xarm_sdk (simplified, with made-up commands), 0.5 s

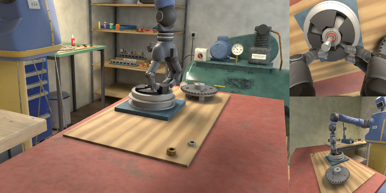R 838 -235 98, 0 0 -100, 52 85 0, 43, tips 0 -36 160, 15 27 159, -15 32 159. Camera 1045 -1259 374, -25 92 -29, 96 27 3
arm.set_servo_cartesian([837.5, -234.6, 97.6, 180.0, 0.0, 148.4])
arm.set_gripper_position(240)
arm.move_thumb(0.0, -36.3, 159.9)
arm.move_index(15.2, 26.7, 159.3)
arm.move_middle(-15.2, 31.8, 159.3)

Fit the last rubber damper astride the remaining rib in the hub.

arm.set_servo_cartesian([837.1, -233.9, 91.3, 179.9, 0.1, 148.4])
arm.set_gripper_position(157)
arm.move_thumb(0.0, -33.6, 159.2)
arm.move_index(15.2, 23.1, 157.9)
arm.move_middle(-15.2, 30.2, 158.5)
